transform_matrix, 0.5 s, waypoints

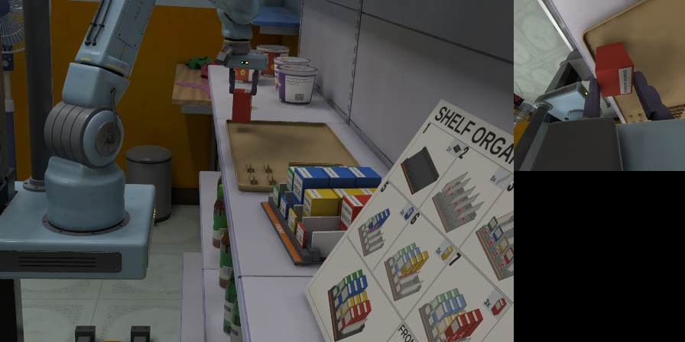R 365 378 106, 0 0 -100, 98 -19 0, 43. Base. Camera 251 -1194 413, 11 94 -31, 99 -10 6
matrix: 0.189 0.982 0.002 0.365 0.982 -0.189 -0.001 0.378 -0.001 0.003 -1.000 0.106; gripper: 0.043
base: 0.000 0.000 0.000

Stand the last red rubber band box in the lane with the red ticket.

matrix: 0.609 0.793 0.035 0.381 0.793 -0.609 0.004 0.263 0.024 0.025 -0.999 0.198; gripper: 0.042
